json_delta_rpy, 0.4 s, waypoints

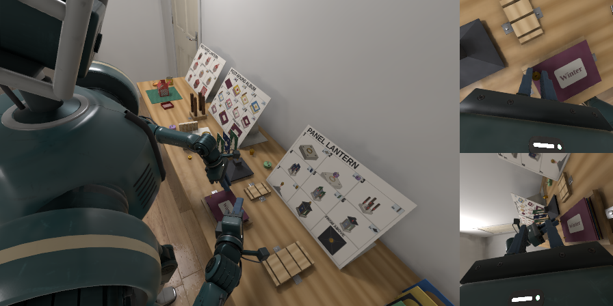R 360 -7 169, 56 81 -19, 3 -25 -97, 36. L 389 163 66, 36 -22 -91, -53 -85 -1, 17. Base. Camera 164 -336 714, 31 69 -66, 93 -35 7

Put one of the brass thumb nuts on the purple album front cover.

{"left": {"position": {"x": -1.3, "y": -0.2, "z": -9.8}, "rotation": {"roll": 0.0, "pitch": -0.1, "yaw": 0.0}, "grip": 0.08}, "base": {"forward": -0.2, "left": 0.1, "turn_left": 0.0}}
